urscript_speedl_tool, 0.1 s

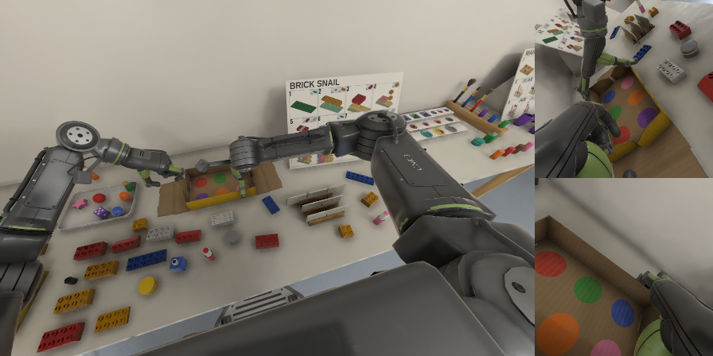R -99 487 390, -1 100 -4, -27 3 96, 96, tips 15 -37 106, 21 130 107, 4 130 108, -13 131 104, -31 124 85. L -305 443 334, 5 100 2, -96 5 -28, 27, tips 16 -17 109, 16 -75 108, 6 -44 73, -10 -40 65, -21 -39 59. Base. Head -15 51. Camera 515, 0 78 63, 100 0 0

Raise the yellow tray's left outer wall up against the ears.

speedl(in_tool([0.004, 0.000, 0.000, 0.00, 0.00, 0.00]), a=5) # right
rq_move(0) # right
set_thumb([0.000, 0.000, 0.000]) # right
set_index([0.000, 0.000, 0.000]) # right
set_middle([0.000, 0.000, 0.000]) # right
set_ring([0.000, 0.000, 0.000]) # right
set_little([0.000, 0.000, 0.000]) # right
speedl(in_tool([0.002, 0.118, 0.078, 0.05, -0.01, -0.01]), a=5) # left
rq_move(193) # left
set_thumb([0.000, 0.000, 0.000]) # left
set_index([0.000, 0.000, 0.000]) # left
set_middle([0.000, 0.000, 0.000]) # left
set_ring([0.000, 0.000, 0.000]) # left
set_little([0.000, 0.000, 0.000]) # left
set_base([0.000, 0.000, 0.00])
set_head([0.00, 0.00])
